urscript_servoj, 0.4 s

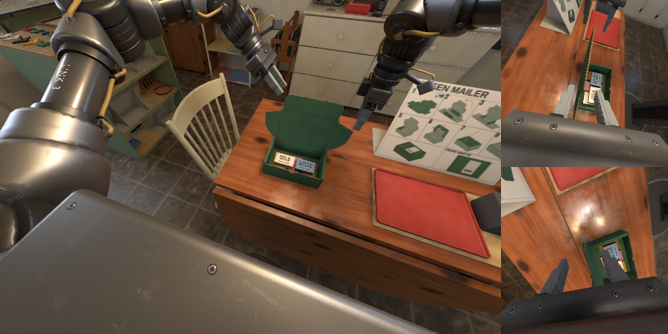R joints 121 3 -133 66 -66 45 -111, 630 -148 979, -2 -1 -100, -99 16 2, 59. L joints 108 29 -101 73 -52 45 65, 635 113 1030, -2 -71 -71, -100 0 3, 36. Torso joints 631. Base. Head 20 55. Camera 119 26 1317, 54 20 -82, 34 -94 0
servoj([2.1108, 0.0533, -2.3182, 1.1555, -1.1571, 0.7811, -1.9360]) # right
rq_move(118) # right
servoj([1.8809, 0.5047, -1.7627, 1.2711, -0.9120, 0.7892, 1.1267]) # left
rq_move(172) # left
set_torso([0.631])
set_base([0.000, 0.000, 0.0000])
set_head([0.3509, 0.9519])

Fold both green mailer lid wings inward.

servoj([2.0246, 0.0676, -2.2850, 1.1745, -1.1372, 0.6830, -1.9453]) # right
servoj([1.8017, 0.4619, -1.7305, 1.2907, -0.8563, 0.7013, 1.1632]) # left
